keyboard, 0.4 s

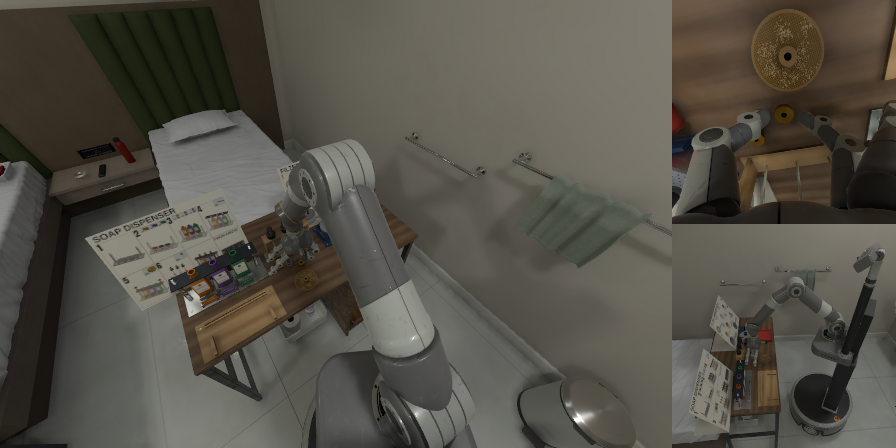R -141 794 532, 0 100 0, -94 0 -33, 38, tips 0 -32 176, 30 124 157, 0 29 178, -30 124 158. Base. Camera 823, 0 74 68, 100 0 0

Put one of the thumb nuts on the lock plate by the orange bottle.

> f11 x1 thumb 0 2 0 middle 0 -1 0
